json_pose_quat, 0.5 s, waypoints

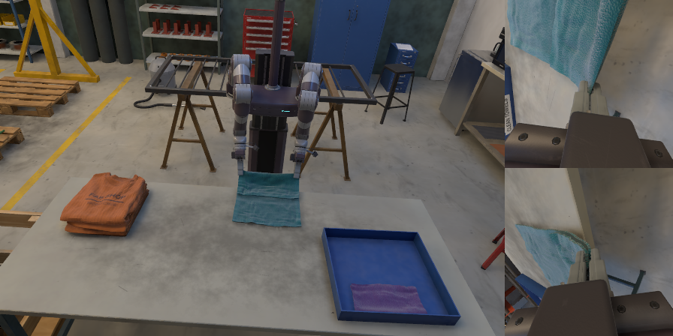R 351 -148 877, 59 8 -80, -80 3 -59, 8. L 349 149 879, 59 -8 -80, -81 -2 -59, 5. Base. Camera 1794 -79 1952, -81 0 -58, -4 100 5
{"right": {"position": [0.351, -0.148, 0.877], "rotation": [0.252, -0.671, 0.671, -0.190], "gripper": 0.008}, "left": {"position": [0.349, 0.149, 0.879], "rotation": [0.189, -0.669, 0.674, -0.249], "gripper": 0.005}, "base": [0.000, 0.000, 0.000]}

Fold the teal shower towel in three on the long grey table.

{"right": {"position": [0.329, -0.147, 0.922], "rotation": [0.156, -0.693, 0.694, -0.117], "gripper": 0.007}, "left": {"position": [0.328, 0.149, 0.923], "rotation": [0.115, -0.692, 0.695, -0.158], "gripper": 0.004}}
